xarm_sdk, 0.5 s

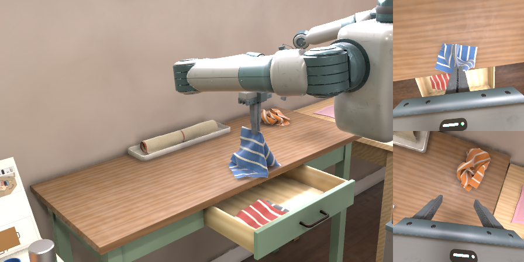R 725 -434 1033, 22 0 -98, 11 -99 3, 100. L 547 -19 1014, 0 -3 -100, -1 -100 3, 2. Base. Camera -589 1182 1622, 73 -59 -34, -64 -77 -4
right.set_servo_cartesian([724.7, -433.9, 1033.1, 178.4, -12.4, 6.7])
right.set_gripper_position(663)
left.set_servo_cartesian([547.2, -19.2, 1013.6, 178.2, -0.1, -0.4])
left.set_gripper_position(14)
base.move(0.0, 0.0, 0.0)

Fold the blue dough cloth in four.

right.set_servo_cartesian([693.1, -376.7, 1020.3, 179.5, -8.4, 2.1])
right.set_gripper_position(579)
left.set_servo_cartesian([519.5, -17.5, 948.2, 179.9, -3.8, -0.3])
left.set_gripper_position(12)
base.move(-0.1, 0.0, 0.0)
